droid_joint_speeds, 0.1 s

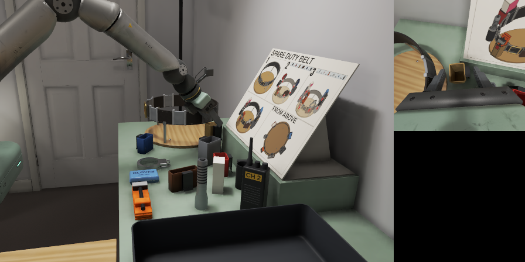R joints 3 43 21 87 -35 14 -158, 752 147 117, 62 18 -77, 28 -96 0, 66. Torso joints 520. Camera 448 -888 434, 22 92 -32, 97 -23 2

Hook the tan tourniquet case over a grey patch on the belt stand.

[-0.02, 0.13, 0.00, -0.09, -0.18, -0.02, 0.14, 0.40, -0.005]
